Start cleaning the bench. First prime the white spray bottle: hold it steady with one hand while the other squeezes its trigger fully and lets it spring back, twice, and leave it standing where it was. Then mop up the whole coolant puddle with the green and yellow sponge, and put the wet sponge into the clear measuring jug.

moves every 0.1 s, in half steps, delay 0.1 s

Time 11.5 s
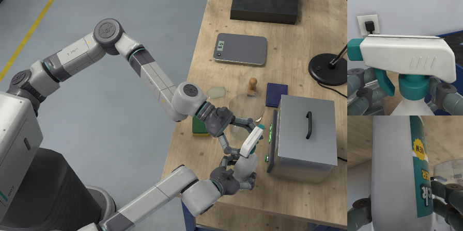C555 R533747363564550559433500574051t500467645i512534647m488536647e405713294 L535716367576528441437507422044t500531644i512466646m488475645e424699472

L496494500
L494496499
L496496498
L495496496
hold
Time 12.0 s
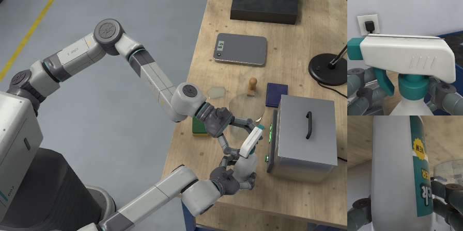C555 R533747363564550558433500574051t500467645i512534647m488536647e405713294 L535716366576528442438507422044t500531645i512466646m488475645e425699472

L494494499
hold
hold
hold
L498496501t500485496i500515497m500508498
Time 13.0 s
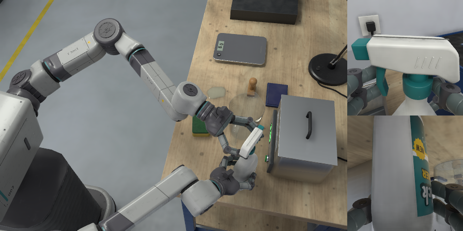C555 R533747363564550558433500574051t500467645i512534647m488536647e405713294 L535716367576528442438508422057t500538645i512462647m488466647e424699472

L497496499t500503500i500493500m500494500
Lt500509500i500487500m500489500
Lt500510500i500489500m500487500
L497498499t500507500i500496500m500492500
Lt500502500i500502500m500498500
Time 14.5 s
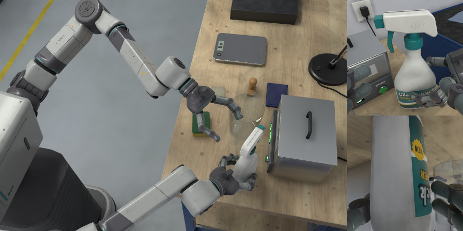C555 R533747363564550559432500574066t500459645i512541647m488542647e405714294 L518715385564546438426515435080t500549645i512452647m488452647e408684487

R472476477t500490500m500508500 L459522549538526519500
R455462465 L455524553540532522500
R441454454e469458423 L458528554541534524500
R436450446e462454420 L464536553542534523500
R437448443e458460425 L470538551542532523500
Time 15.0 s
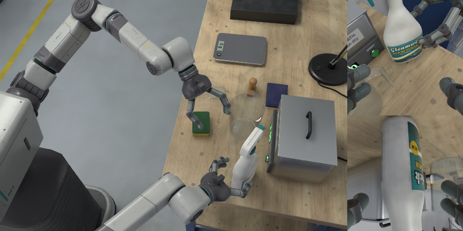C555 R523739354564550558433500574083t500449645i512549647m488550647e398703276 L508724399538575445409518462080t500549645i512452647m488452647e408685489

R436454446e457472430 L475546551542532523500
R436448446e455474434 L479546553542532523500
R444456455e461482449 L480548552541532521500
R456466463e470490462 L480552552541532521500
R473480479 L484544543537528517500
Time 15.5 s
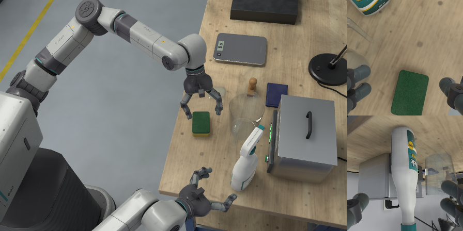C555 R509729342564550558433500574084t500449645i512550647m488550647e386696260 L502737413509595469400507494080t500549645i512452647m488452647e413684481

L488534533530520514500
L493516519519512507500
hold
hold
hold
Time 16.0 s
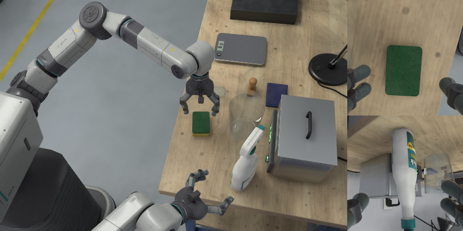C555 R508728340564550559433500574084t500449645i512550647m488550647e385696259 L501742418499598483400500505080t500549645i512452647m488452647e416684477

hold
hold
hold
R500498500 L497498499
hold
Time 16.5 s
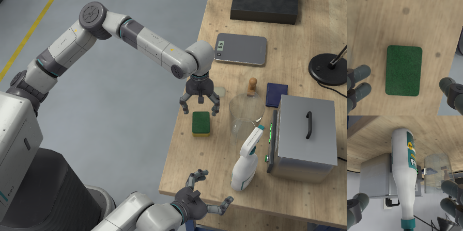C555 R508728340564550559432500574084t500449645i512550647m488550647e385696259 L501742418500598483400500505080t500549645i512452647m488452647e416684477

hold
R497498499
hold
L496498498
L496510493
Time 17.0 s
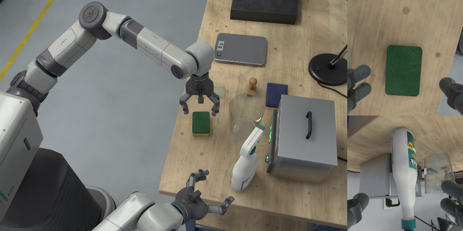C555 R509728341564550559432500574084t500449645i512550647m488550647e386696259 L501742418500598483400500505080t500549645i512452647m488452647e416684477

L497526488
L497544480501502502500
L497556476
L497562476500502500500
L496562482
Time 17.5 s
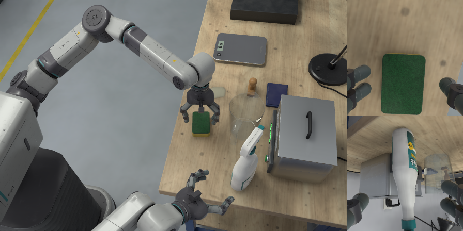C555 R509728340564550559433500574084t500449645i512550647m488550647e386696259 L501754413498599483400499506080t500549645i512452647m488452647e419687475

L496552486
L496534493
L497518495
hold
hold
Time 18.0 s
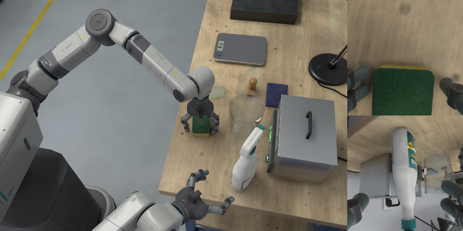C555 R509728341564550559432500574084t500449645i512550647m488550647e386696259 L501764412499598483400500506080t500549645i512452647m488452647e420690474

hold
hold
hold
L496494500
hold
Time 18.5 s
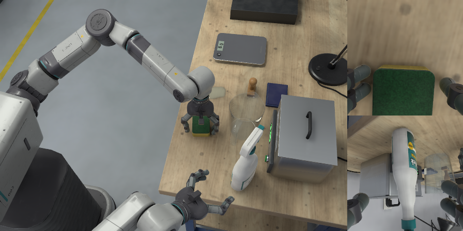C555 R509728341564550559433500574084t500449645i512550647m488550647e386696259 L501763412499598483400500506080t500549645i512452647m488452647e420690474

hold
hold
Lt500494500i500505500m500505500
Lt500489500i500510500m500511500
Lt500488500i500512500m500512500
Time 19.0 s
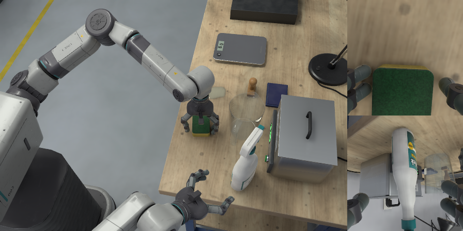C555 R509728341564550559432500574084t500449645i512550647m488550647e386696259 L501763412499598483400500506075t500546645i512454647m488454647e420689474

Lt500490500i500512500m500512500
Lt500496500i500503500m500503500
Lt500483497i500512498m500513498
Lt500472492i500521495m500522495
Lt500468490i500525494m500526494
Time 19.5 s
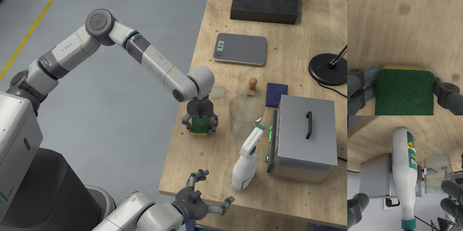C555 R509728341564550559432500574084t500449645i512550647m488550647e386696259 L501763412499598483400500506043t500529644i512470646m488469646e420689474

Li500521495m500522495
Lt500486496i500512498m500515497
Lt500494500i500506500m500509499
Lt500498501i500503500m500506500
Lt500498501i500502500m500504500
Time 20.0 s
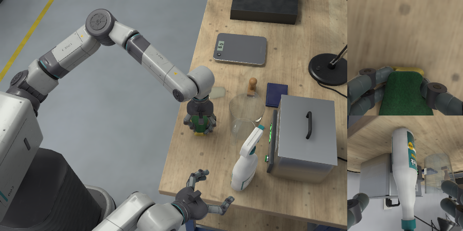C555 R509728341564550559432500574084t500449645i512550647m488550647e386696259 L501763412499598483400500506027t500522644i512479646m488476646e420689474

Lt500498500i500502500m500504500
Lt500498499i500501500m500504499
Lt500497499i500501500m500504499
L498486501t500497499m500504499
L498464501m500504499
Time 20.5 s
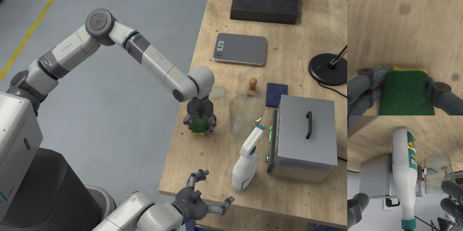C555 R509728341564550559432500574084t500449645i512550647m488550647e386696259 L501763412499598483400500506036t500527646i512475647m488473647e420689474

L507452515499490498500t500496499i500502499
R494496499 L519456542499472498500m500504499
L532472572500456500500t500496500i500502500
L539488582498452501500
L542496587497448499500
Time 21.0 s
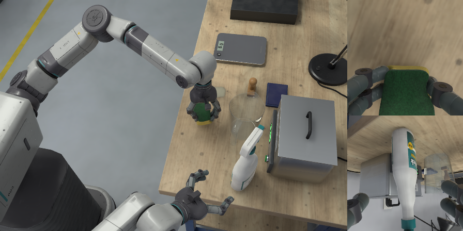C555 R508728340564550559432500574084t500449645i512550647m488550647e386696259 L507755424504598482402500480039t500529646i512474647m488472647e417687477

L541498585499448498500
L541496585499446498500
L540496584499448498500m500504499
L538504580499450498500
L535520572499454498500
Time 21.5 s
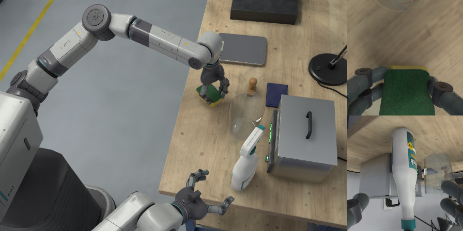C555 R508728341564550559432500574084t500449645i512550647m488550647e386696259 L517755444512598484419500442040t500530647i512473647m488472647e417689480

L525534555499466498500
L512538528502482499500
L501532509502494499500
L496514498
hold
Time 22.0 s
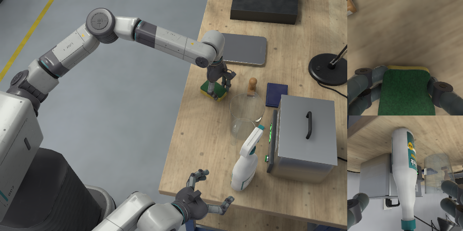C555 R508728340564550559433500574084t500449645i512550647m488550647e386696259 L522763454515598486432500427040t500530647i512473647m488472647e418692480

hold
hold
L492500502
L486500504e501510506
L471500492
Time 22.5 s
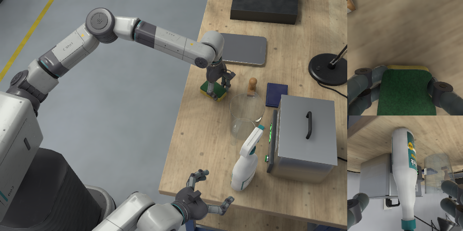C555 R509728340564550559432500574084t500449645i512550647m488550647e386696259 L522764454515598486432500427040t500530647i512473647m488472647e417693481

L462500476
L470498467
L489498467
L509498476
L523498491
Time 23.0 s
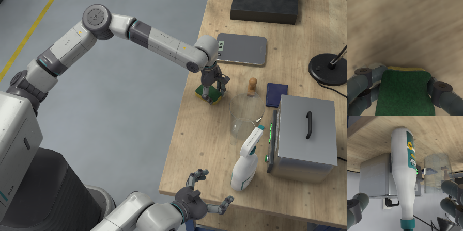C555 R508728341564550559432500574084t500449645i512550647m488550647e386696259 L518764449515598486432500427040t500529647i512473647m488471647e416692482

L531498509
L536498525
L535496537
L528498542
L515498540
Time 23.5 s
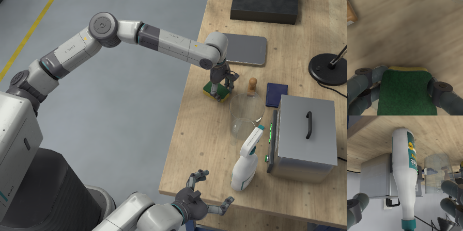C555 R508728340564550559433500574084t500449645i512550647m488550647e386696259 L527764454515598486432500427040t500529647i512473647m488472647e422695475

L500496535
L483496522
L471498506
L462498488
L455496473
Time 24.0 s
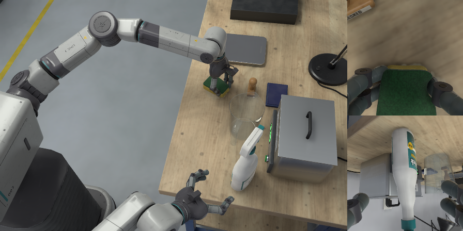C555 R508728341564550559432500574084t500449645i512550647m488550647e386696259 L524764458515598486432500427040t500529647i512473647m488472647e418694480

L457498461
L463498455
L478498457
L492496465
L510498478
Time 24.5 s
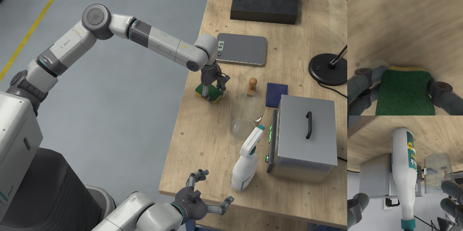C555 R508728340564550559433500574084t500449645i512550647m488550647e386696259 L517764449515598486432500427040t500529647i512473647m488471647e415691483

L522498494
L532498511
L535496523
L525498518
hold
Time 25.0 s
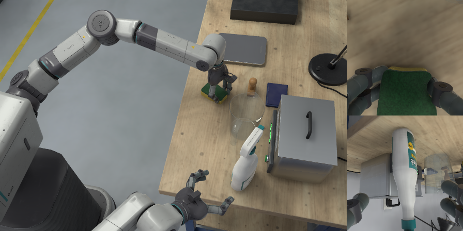C555 R509728340564550558433500574084t500449645i512550647m488550647e386696259 L524764451515598486432500427040t500529647i512473647m488472647e420694477

hold
hold
L498466501
L499434498499498498500
L504398483495494489500
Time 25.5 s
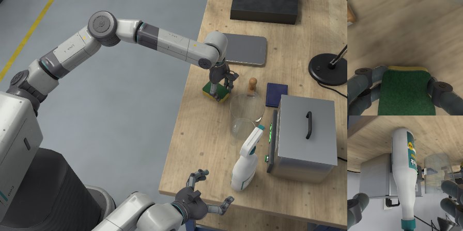C555 R509728341564550559432500574084t500449645i512550647m488550647e386696259 L525759451515598486432500426040t500529647i512473647m488472647e420692477

L505380471490488480500
L511378458486484473500
L518384449483480468500
L526392435480476463500
L529398426479472459500
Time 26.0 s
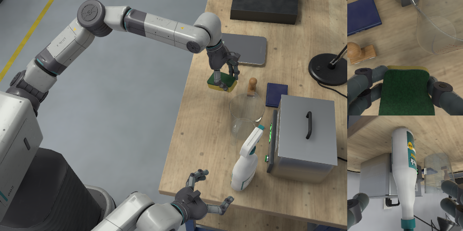C555 R508728341564550559432500574084t500449645i512550647m488550647e386696259 L530730440541589478445505417040t500529647i512473647m488472647e413682480

L530406418477470455500
L533412416477470455500
L536428414474470455500e500476477
L537446411475472456500e516498476
L528480424481478465500e529524482
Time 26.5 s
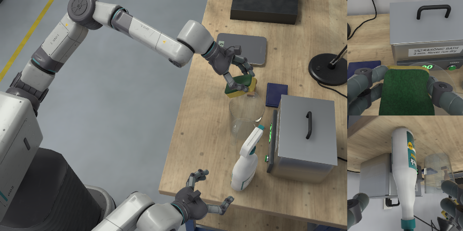C555 R508728340564550559432500574084t500449645i512550647m488550647e386696259 L541710420576562479470503405040t500529647i512473647m488472647e410675478

L522504437486484473500e534536483
L512514467492492484500
hold
hold
hold
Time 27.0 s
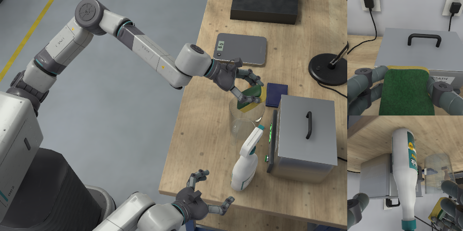C555 R509728341564550559432500574084t500449645i512550647m488550647e386696259 L544710411584550481478500403040t500529647i512473647m488472647e414680477

hold
hold
L499500498
L498500497
hold
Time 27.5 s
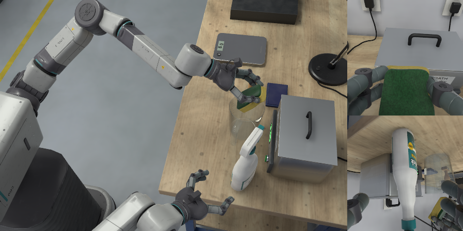C555 R509728340564550559433500574084t500449645i512550647m488550647e386696259 L545711411584550481477500403040t500529647i512473647m488472647e414680477

hold
hold
L497512499e513522499
L498530501e518534503
L498552504e518538506
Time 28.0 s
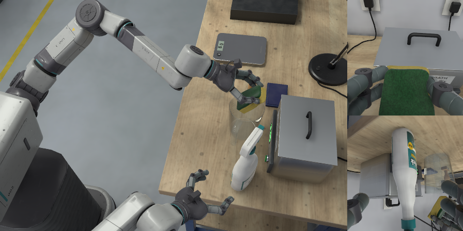C555 R508728340564550559432500574084t500449645i512550647m488550647e386696259 L544714411584550481478500403040t500529647i512473647m488472647e415683478

L497556502e513534506
L491562501
L488560500
L489548502
L493532500
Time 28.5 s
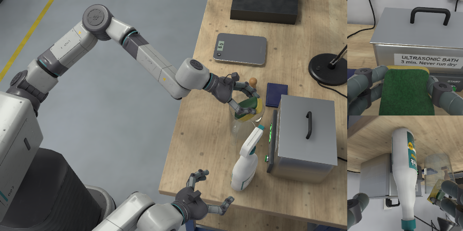C555 R508728341564550559432500574084t500449645i512550647m488550647e386696259 L543729412584550481478500403040t500529647i512473647m488472647e416691481

L494514499
hold
hold
hold
hold
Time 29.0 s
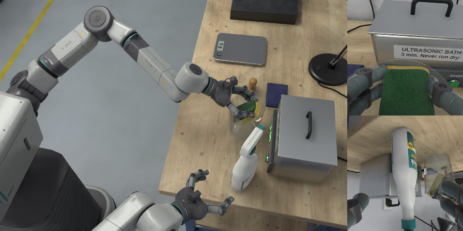C555 R508728340564550559432500574084t500449645i512550647m488550647e386696259 L543732412584550481477500403040t500529647i512473647m488472647e416692482

hold
L497494499
hold
hold
hold
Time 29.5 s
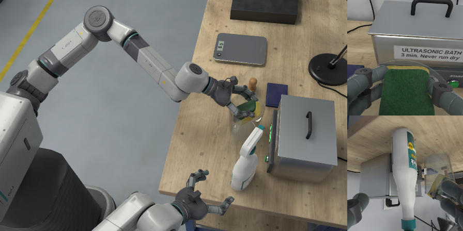C555 R508728340564550559432500574084t500449645i512550647m488550647e386696259 L543732412584550481477500403040t500529647i512473647m488472647e416692482

Lt500497499i500502499m500504500
Lt500503499i500495499m500497500
Lt500510499i500489499m500491499
Lt500510499i500488499m500489499
Lt500508499i500490499m500491499
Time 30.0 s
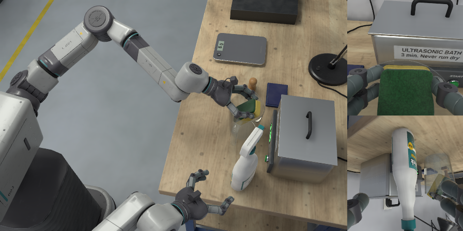C555 R508728340564550559432500574084t500449645i512550647m488550647e386696259 L543732412584550481477500403055t500537646i512466647m488465647e416692482

Lt500505499i500494500m500494499
Lt500502500i500498500m500498500
Lt500499500
Lt500499500
hold
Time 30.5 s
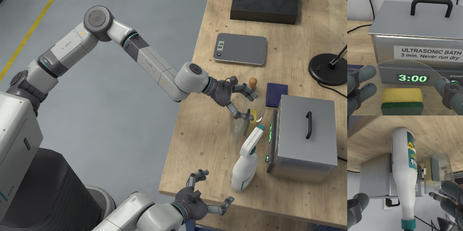C555 R508728340564550559432500574084t500449645i512550647m488550647e386696259 L543731412584550481477500403066t500542645i512459646m488459646e416692482

Lm500501500
hold
hold
hold
L491474501
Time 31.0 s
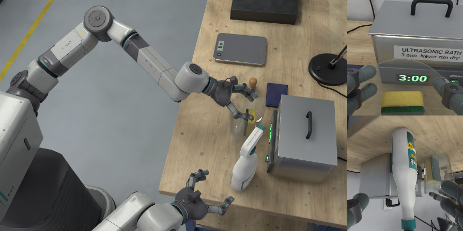C555 R508728340564550559432500574084t500449645i512550647m488550647e386696259 L543732412584550481477500403065t500541645i512459646m488460646e416692482

L483452503
L468434506
L451434509
L435440512
L425454516
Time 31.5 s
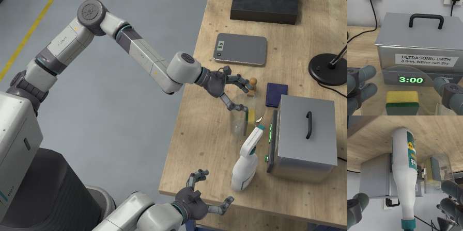C555 R508728340564550559432500574084t500449645i512550647m488550647e386696259 L534718414585550481477500403065t500541645i512459646m488460646e409687488

L419462517
L421464516
L436472514
L454480509
L474488504
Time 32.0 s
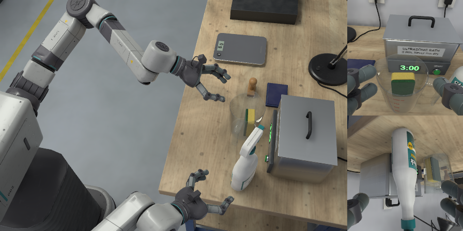C555 R508728341564550559432500574084t500449645i512550647m488550647e386696259 L517711418585550481477500403065t500541645i512459646m488460646e399688498

hold
hold
hold
hold
hold
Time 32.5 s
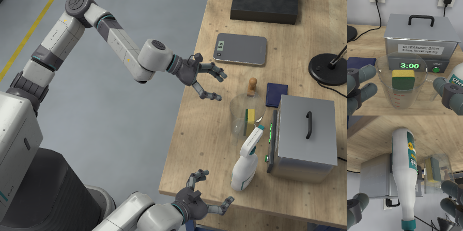C555 R508728341564550559432500574084t500449645i512550647m488550647e386696259 L516710418584550481478500403065t500541645i512459646m488460646e399688498

hold
hold
hold
hold
hold
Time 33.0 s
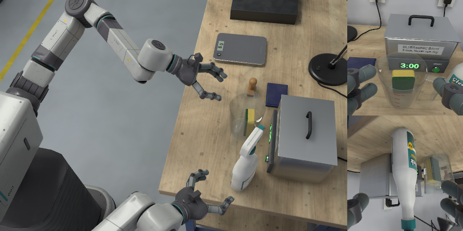C555 R508728341564550559432500574084t500449645i512550647m488550647e386696259 L516710418584550481478500403065t500541645i512459646m488460646e399688498

hold
hold
hold
hold
hold
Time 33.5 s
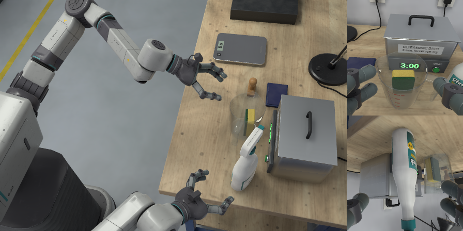C555 R508728341564550559432500574084t500449645i512550647m488550647e386696259 L516710418584550481478500403065t500541645i512459646m488460646e399688498

done
